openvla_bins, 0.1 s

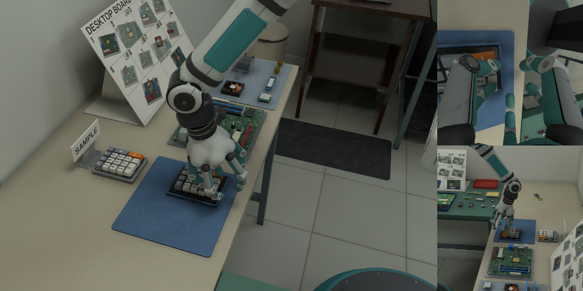R 13 80 987, 29 73 62, 30 54 -79, 58, tips 0 -38 147, 35 -11 147, 22 30 147, -22 30 147, -32 -10 146. Camera 749, 3 -76 -64

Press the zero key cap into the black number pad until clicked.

125 120 124 128 125 132 127 128 125 128 131 127 128 130 130 128 126 130 128 123 126 127
